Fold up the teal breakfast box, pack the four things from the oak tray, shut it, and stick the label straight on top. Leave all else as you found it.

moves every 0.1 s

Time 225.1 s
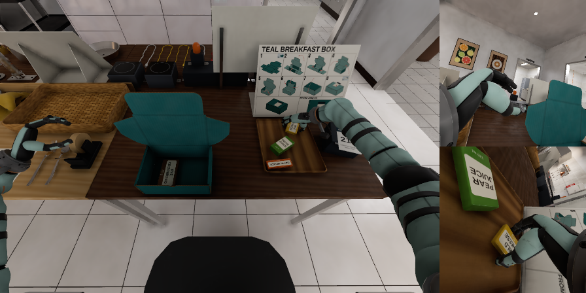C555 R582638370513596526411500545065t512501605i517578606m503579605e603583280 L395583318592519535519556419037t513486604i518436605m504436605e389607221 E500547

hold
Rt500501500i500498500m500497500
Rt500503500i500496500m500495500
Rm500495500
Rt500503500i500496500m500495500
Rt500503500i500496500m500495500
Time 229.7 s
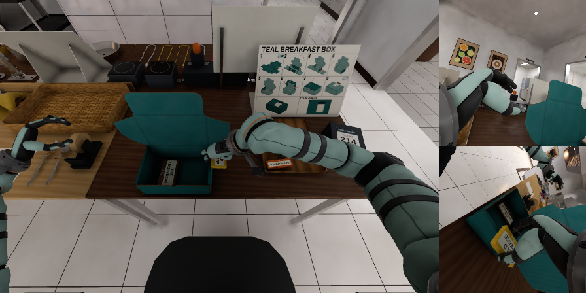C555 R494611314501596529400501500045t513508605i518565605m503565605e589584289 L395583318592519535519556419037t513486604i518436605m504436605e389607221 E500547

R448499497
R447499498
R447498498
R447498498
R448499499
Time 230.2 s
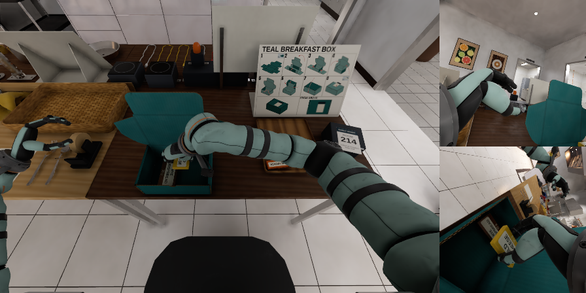C555 R465611313501596529400501500045t513508605i518565605m503565605e561584297 L396583318592519535519556419037t513486604i518436605m504436605e389607221 E500547

R450503499
R462519499
R477535499
R491541500
R499539500
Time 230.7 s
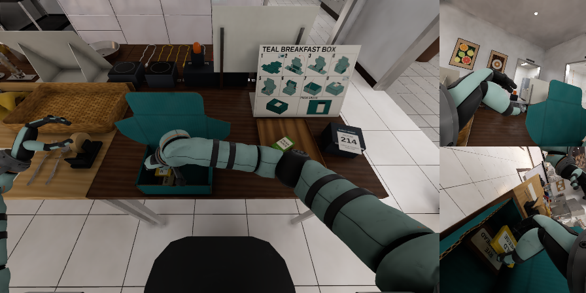C555 R449627313501596529400501500045t513508605i518565605m503565605e545588293 L396583318592519535519556419037t513486604i518436605m504436605e389607221 E500547

R502530500
R502519500
R502508499
hold
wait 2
R501499500
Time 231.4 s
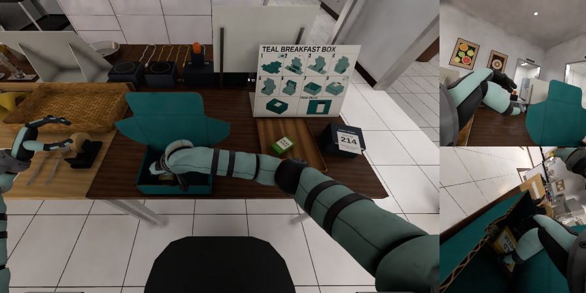C555 R450634313500596529400500500045t513508605i518565605m503565605e545593290 L396583318592519535519556419037t513486604i518436605m504436605e389607221 E500547

Rt500511499i500493499m500495499
Rt501500500i500499500m500499500
Rt500499500i500501500m500501500
Rt500499500i500502500m500502500
Rt500499500i500503500m500503500
Rt500498500i500503500m500503500
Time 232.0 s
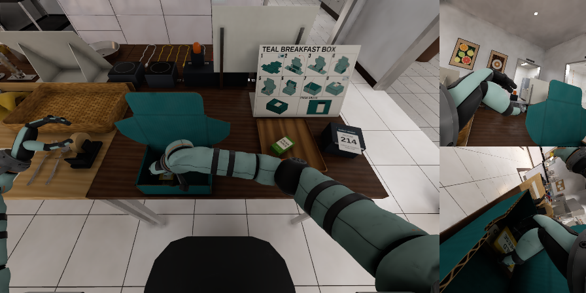C555 R450634314500596529400500500049t513505605i518567605m503567606e545593290 L396583318592519535519556419037t513486604i518436605m504436605e389607221 E500547

Rt500495500i500508500m500508500
Rt500497500
Rt500499500i500505500
Rt500501500
hold
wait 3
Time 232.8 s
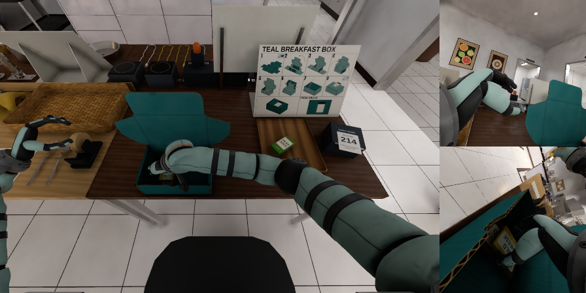C555 R450634314500596529400500500060t513503605i518575605m503575606e545593290 L396583318592519535519556419037t513486604i518436605m504436605e389607221 E500547

R501490499
R501477499
R502463499
R504451499500501501500e500483511
R515455500500505501500e510487510
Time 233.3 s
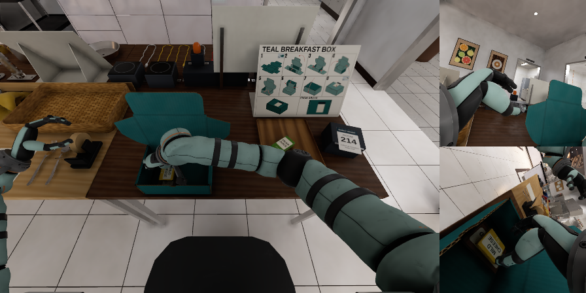C555 R450620314500596529400500500060t513503605i518575605m503575606e546587294 L396583318592519535519556419037t513486604i518436605m504436605e389607221 E500547

R534471500499510501500e527497506
R549486500497514502500
R555493500497516502500
R557497500497517502500
R557498500496517502500
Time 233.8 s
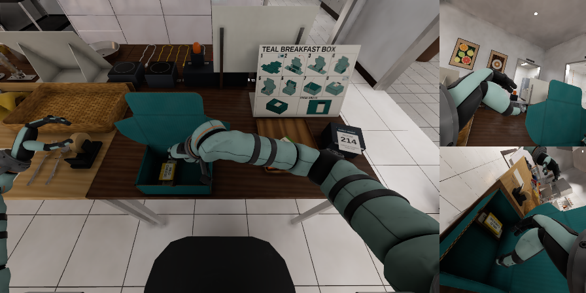C555 R475611314502597525403496526060t513503605i518575605m503575606e567589293 L396583318592519535519556419037t513486604i518436605m504436605e389607221 E500547

R556499500496516502500
R556498500497517502500
R557498500497517502500
R557498500497517501500
R556499501497517501500e542497474
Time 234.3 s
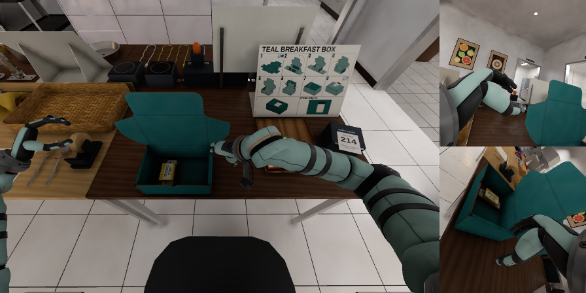C555 R505610314505598519416494554060t513503605i518575605m503575606e593590283 L395583318592519535519556419037t513486604i518436605m504436605e389607221 E500547

R554500503496518502500
R550501505496519502500
R544501507497519502500
R539502509497519502500
R536503510497519503500
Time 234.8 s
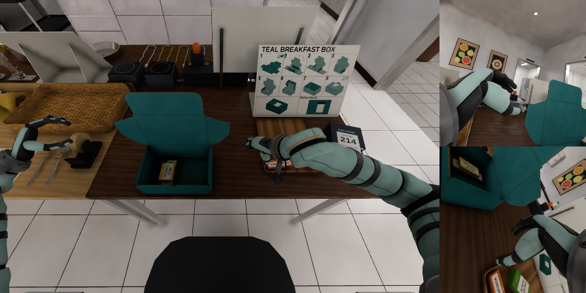C555 R530611317505599511440494580060t513503605i518575605m503575606e610586269 L395583319592519535519556419037t513486604i518436605m504436605e389607221 E500547

R536503511497519503500
R536502511497519502500
R535502510497519502500
R535502510497518502500
R535507509497517502500
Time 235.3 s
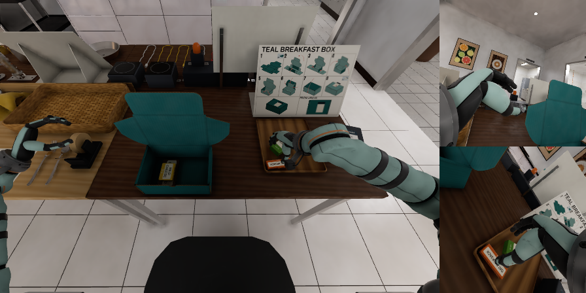C555 R549613323502600503472497596060t513503605i518575605m503575606e618582261 L395583319592519535519556419037t513486604i518436605m504436605e389607221 E500547

R535515508497516502500
R529521506498512501500
R519525502
R509520500
R503509499
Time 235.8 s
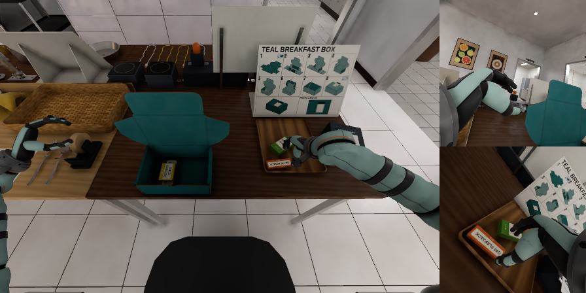C555 R562624326500600500488500599060t513503605i518575605m503575606e621584253 L395583319592519535519556419037t513486604i518436605m504436605e389607221 E500547

hold
hold
hold
R499501499t500505500i500494500m500494500
R498503499t500510500i500489500m500489500
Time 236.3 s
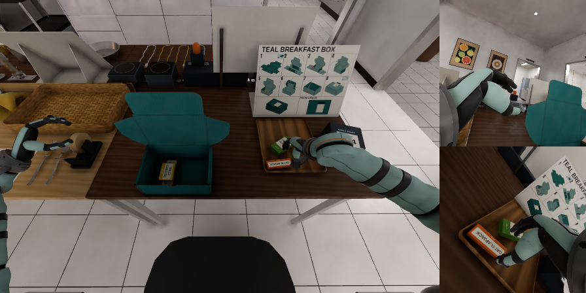C555 R562626326500600500488500599055t513505605i518572605m503573606e621584253 L395583319592519535519556419037t513486604i518436605m504436605e389607221 E500547

R497506499t500511500i500488500m500488500
R496507499t499510500i500495500m500495500
R497508499t500503500i500496500m500496500
R499508499501499500500t500503500
R500508499t500502499i500497499m500497499
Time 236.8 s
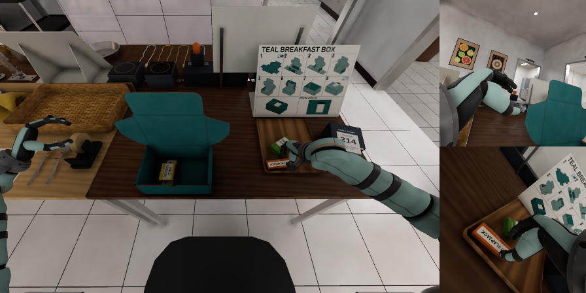C555 R561630326500600501487499599035t513515605i518562605m503563606e619587252 L395583319592519535519556419037t513486604i518436605m504436605e389607221 E500547

R500508499t500508499i500494499m500496499
R500508499t500501500i500501500m500500499
R500508499i500502500m500501500
R501508499
R501507499i500501500
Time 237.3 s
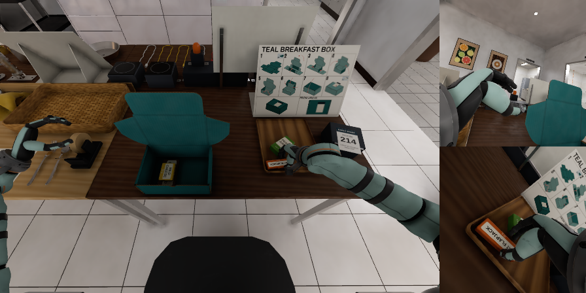C555 R561636326500600501487500599032t513517605i518562605m503562605e618590251 L395583319592519535519556419037t513486604i518436605m504436605e389607221 E500547

R500505499
R500504500i500500501
hold
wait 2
Rt500504500i500496500m500498500
Rt500506500i500494500m500495500
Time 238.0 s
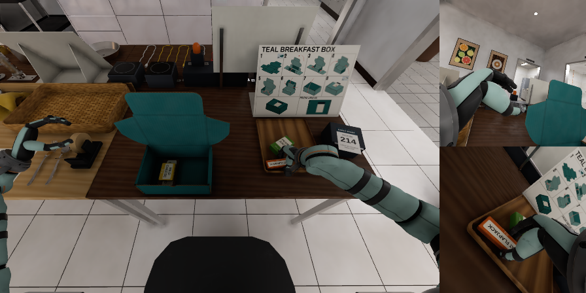C555 R560637326500600501487499599032t513517605i518561606m503562605e617591251 L395583319592519535519556419037t513486604i518436605m504436605e389607221 E500547

Rt500501500i500496500
Rt500505499i500496499m500499500
Rt501514497i500492498m500498499
Rt502522494i499488496m500496498
Rt502523494i499486496m500495498
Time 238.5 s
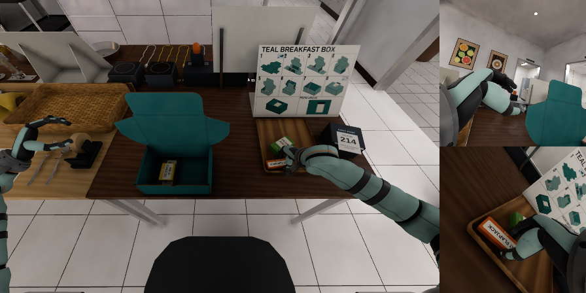C555 R561637326500600501487499599029t513518605i518560605m503561605e617591251 L395583319592519535519556419037t513486604i518436605m504436605e389607221 E500547

Ri499485496m500493498
R500497499
R500485499
R500472498
R493464497500495501500
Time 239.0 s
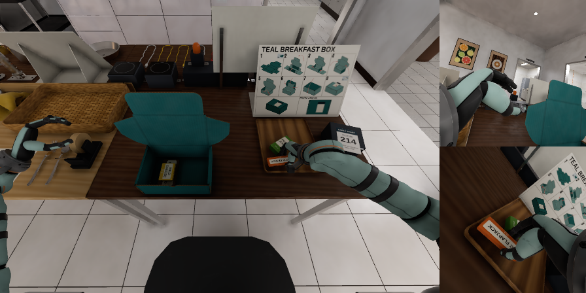C555 R560630326500600501486499599029t513519605i517559606m503560605e618589252 L395583319592519535519556419037t513486604i518436605m504436605e389607221 E500547

R485464495500489500500
R479473493500485500500
R475483492499482500500
R474487492499481500500
R474488491500481501500
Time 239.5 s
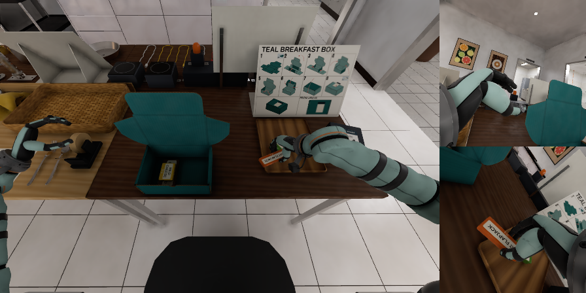C555 R548618322500600500457500590029t513519605i517559606m503560605e619583259 L395583319592519535519556419037t513486604i518436605m504436605e389607221 E500547

R474488491500481501500e493501513
R474488491500481500500
R474488492500482500500
R474488492500482501500
R474489493500481501500
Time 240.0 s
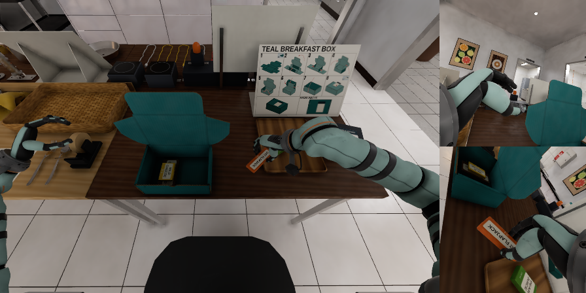C555 R533613318500600501428499569029t513519605i517559606m503560605e615582267 L395583318592519535519556419037t513486604i518436605m504436605e389607221 E500547

R475490495500481500500
R475493497500482500500
R475495498500482501500
R476497500500482501500
R476498502500481500500
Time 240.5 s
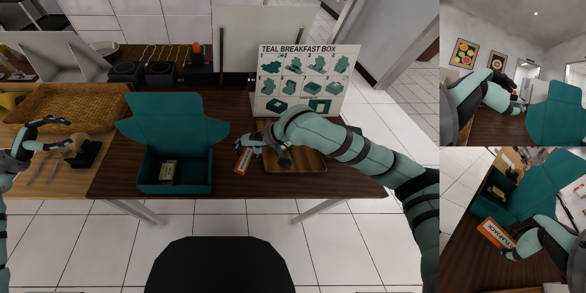C555 R519610317500600501408500540029t513519605i517559606m503560605e606582277 L395583318592519535519556419037t513486604i518436605m504436605e389607221 E500547

R475498502500481500500e476504518
R475498501500482500500e475505517
R474498501500482500500
R471499502500483501500
R461499501500486501500
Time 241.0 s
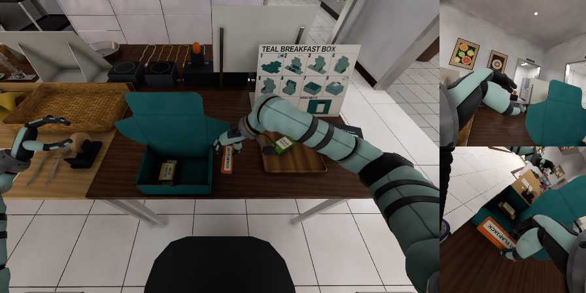C555 R503611319500600500400500507029t513519605i517559606m503560605e592583288 L395583318592519535519556419037t513486604i518436605m504436605e389607221 E500547

R451498500500490500500
R447498499501495500500
R447498499
R447498499e451501509
R447498498
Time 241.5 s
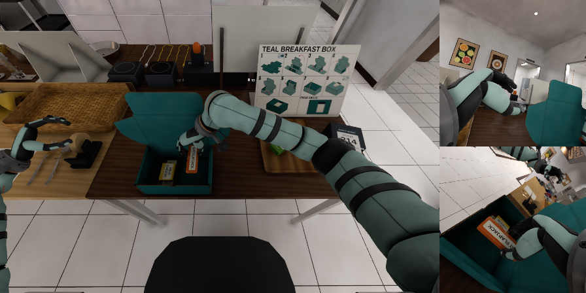C555 R474611319501600500400501499029t513519605i517559606m503560605e567582297 L396583318592519535519556419037t513486604i518436605m504436605e389607221 E500547

R447498498
R449501499
R456513499
R467526499
R482534500t501522494
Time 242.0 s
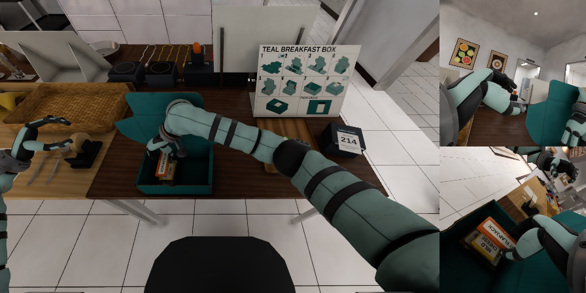C555 R450619319501600500400501499029t513519605i517559606m503560605e542581296 L396583318592519535519556419037t513486604i518436605m504436605e389607221 E500547

R495537500
R502529499
R502518499
R501508499
hold
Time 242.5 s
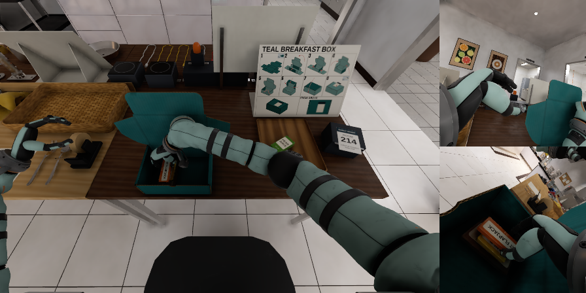C555 R450631319500600500400500500029t512519605i517559606m503560605e540587292 L396583318592519535519556419037t513486604i518436605m504436605e389607221 E500547

hold
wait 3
R502498499
R503498499
hold
hold
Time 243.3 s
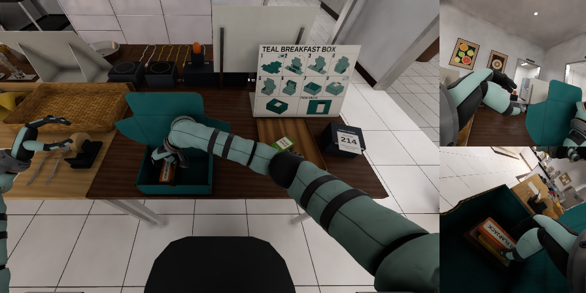C555 R450631319500600500400500500029t512519605i517559606m503560605e540588292 L396583318592519535519556419037t513486604i518436605m504436605e389607221 E500547

hold
Rt501511497i500492498m500497499
Rt501500500i500499500m500499500
Rt500499500i500501500m500501500
Rt500499500i500502500m500502500
Rt500499500i500503500m500503500
Rt500498500i500503500m500503500
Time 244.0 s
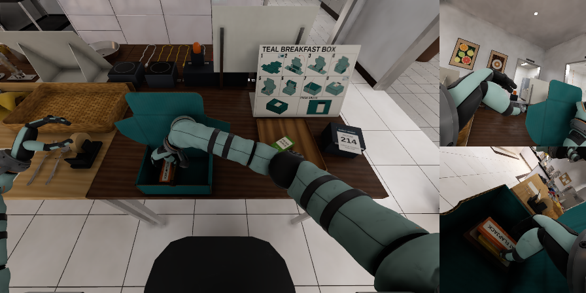C555 R450631319500600500400500500034t512516605i517562606m503563605e540588292 L396583318592519535519556419037t513486604i518436605m504436605e389607221 E500547

Rt500492500i500508500m500508500
Rt500488500i500512500m500513500
Rt500487500i500513500m500513500
hold
hold
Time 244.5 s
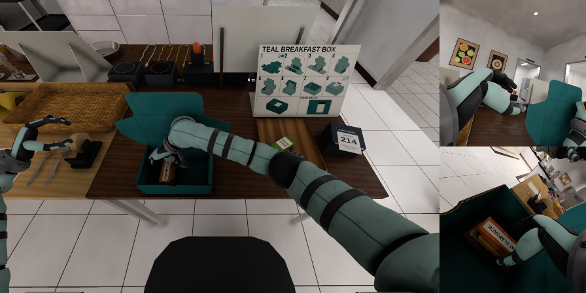C555 R450631319500600500400500500062t512502605i518577606m503577605e540588292 L396583318592519535519556419037t513486604i518436605m504436605e389607221 E500547

Rm501501500
hold
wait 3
R501491499
R501478499
R503465499
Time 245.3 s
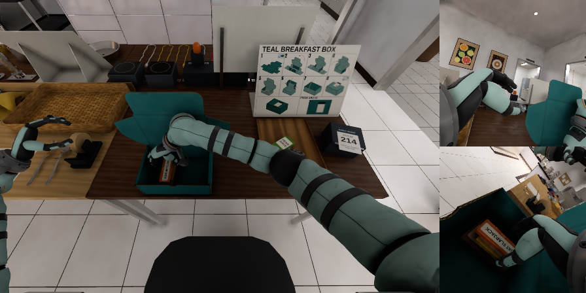C555 R450627319500600500400500500064t512501605i518577606m504578605e541586293 L396583318592519535519556419037t513486604i518436605m504436605e389607221 E500547

R507455498499501500500
R521460498499504500500
R539478499500508500500
R551491499500510500500
R556496499499510500500
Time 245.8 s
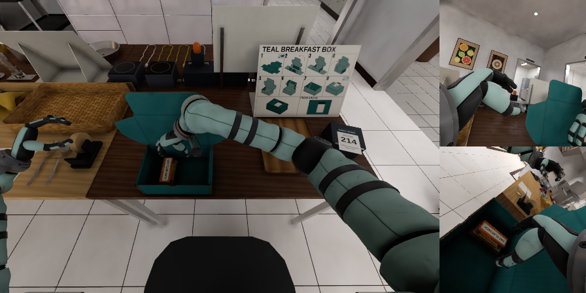C555 R465611319499600501401499511064t512501605i518577606m504578605e557582298 L396583318592519535519556419037t513486604i518436605m504436605e389607221 E500547

R556498499499511500500e550507492
R555499499499511499500e549506489
R555499499499510499500e548502487
R555498500499511499500e548500484
R555498500499511499500e547497480
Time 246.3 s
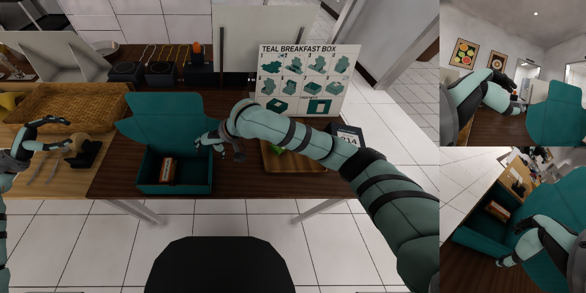C555 R494610319499600501405499531064t512501605i518577606m504578605e585584291 L396583318592519535519556419037t513486604i518436605m504436605e389607221 E500547

R555498499499511499500e546495477
R555498502499511500500
R555500506500512500500
R553501513500514499500
R550502520499515499500
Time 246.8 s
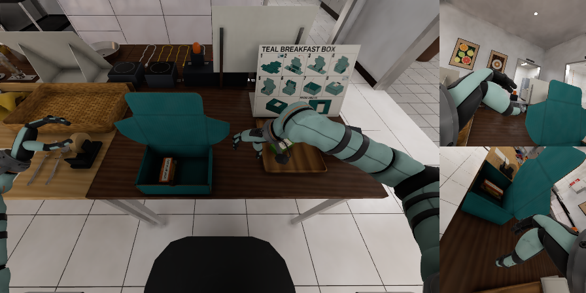C555 R523611322499600500414499551064t512501605i518577606m504578605e608580277 L395583318592519535519556419037t513486604i518436605m504436605e389607221 E500547

R547503526499516499500
R546503528500516499500e515496485
R545503529501516500500
R545503529500517500500
R544508526500516499500
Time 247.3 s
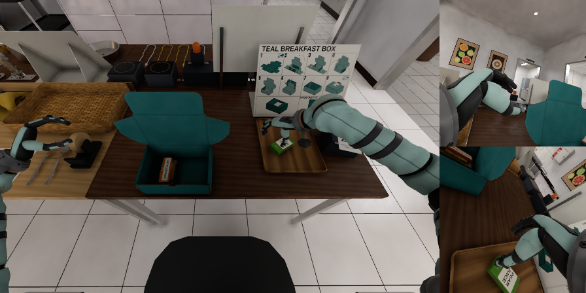C555 R548612337499600499434500575064t512501605i518577606m504578605e616577269 L395582318592519535519556419037t513486604i518436605m504436605e389607221 E500547

R541516522501513499500
R531523515501509500500
R519525506
R509520500
hold
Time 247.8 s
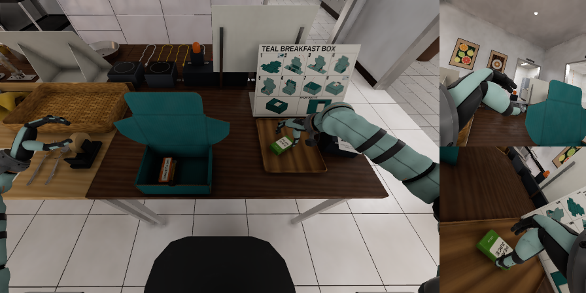C555 R563624344499600500445500583064t512501605i518577606m504578605e617580264 L395582318592519535519556419037t513486604i518436605m504436605e388607221 E500547

hold
R500499499
hold
R500503499
R500510499
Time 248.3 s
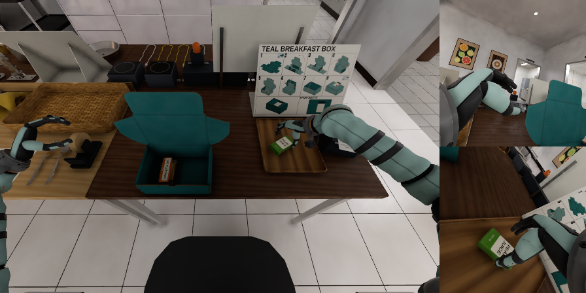C555 R563625344500600500445500583064t512501605i518577606m504578605e617581264 L395583318592519535519556419037t513486604i518436605m504436605e389607221 E500547

R500517499
R500520499
R500519499
R500518499
R500513498
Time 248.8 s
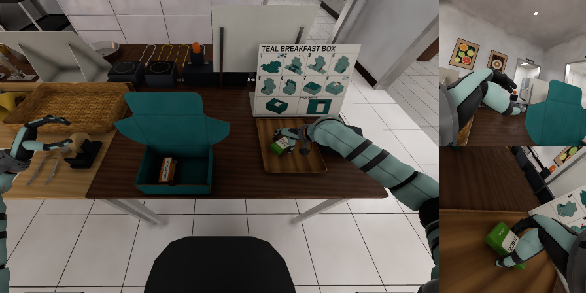C555 R563636344499600500445500583064t512501605i518577606m504578605e614586263 L395582318592519535519556419037t513486604i518436605m504436605e389607221 E500547

hold
hold
R500498499500501500500
hold
hold
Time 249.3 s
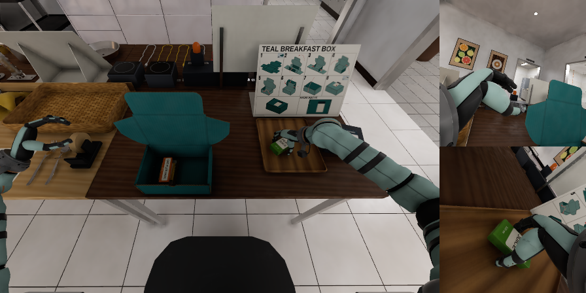C555 R563637344500600500445500584064t512501605i518577606m504578605e614587263 L395583318592519535519556419037t513486604i518436605m504436605e389607221 E500547

Rt501504500i500497500m500495500
hold
Rm500495500
Rt500504500i500497500m500495500
Rt500504500i500497500m500495500
Rt500504500m499500500
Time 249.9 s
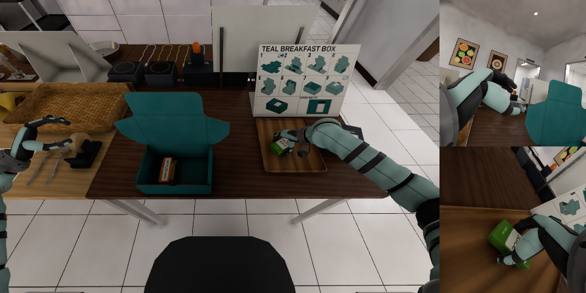C555 R563637344500600500445500584053t513506605i517573606m504571605e614587263 L395583318592519535519556419037t513486604i518436605m504436605e389607221 E500547

Rt500504500i500497500m500502500
Rt500504500i500497500
Rt500504500i500496500m500501500
Rt500504500
Rt500504500i500502500
Ri500498500m500498500
Rt501514498i500490499m500495499
Rt502523494i500482497m500491498
Rt502525493i500481496m500491498
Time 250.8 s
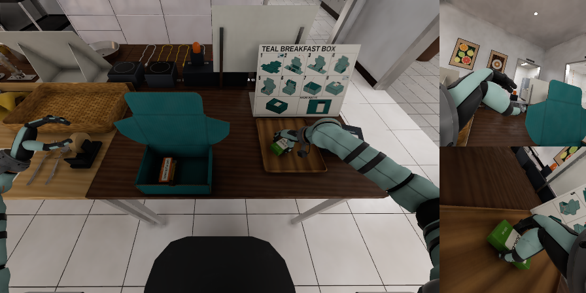C555 R563637344500600500445500584043t513514605i518569606m503570605e614587263 L395582318592519535519556419037t513486604i518436605m504436605e389607221 E500547

Rt502527493i499479496m500490499
Ri499480496
Rt502527493
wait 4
R500491500
R500479500
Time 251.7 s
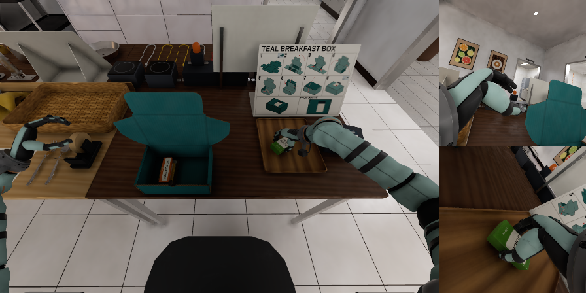C555 R563635344499600500445500584042t513514605i517568605m503569605e614586263 L395582318592519535519556419037t513486604i518436605m504436605e388607221 E500547

R495468496500499499500
R486461490500498499500
R475464483500496500500
R466473477500495500500e498497506
R461480473500494500500 L504499501
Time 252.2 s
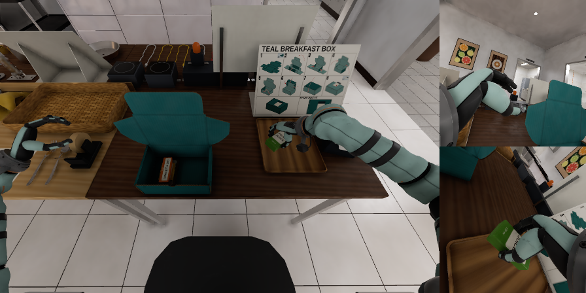C555 R550618336501600500440500580042t513514605i517568605m503569605e616580265 L396583318592519535519556419037t513486604i518436605m504436605e389607221 E500547

R459482472500494500500 L512498505
R458483473500494501500 L520498509
R458485473499494501500 L525498513
R457488474499494500500 L525498513
R455491477500493500500 L521499509
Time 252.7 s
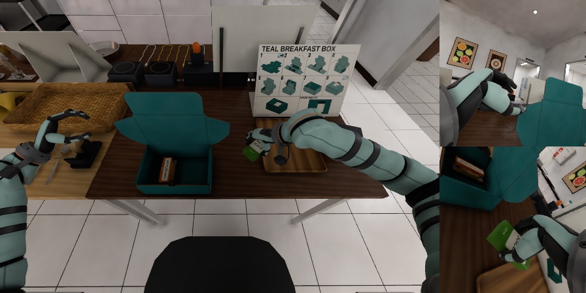C555 R527612322501600500432500573042t513514605i517568605m503569605e610581274 L407582324592519535519556419037t513486604i518436605m504436605e391609224 E500547

R453493479500493501500 L513498505
R452496480500493501500e465512522 L505498501
R451498482500494500500e461512522
R451498486500495500500e457509522
R450498490
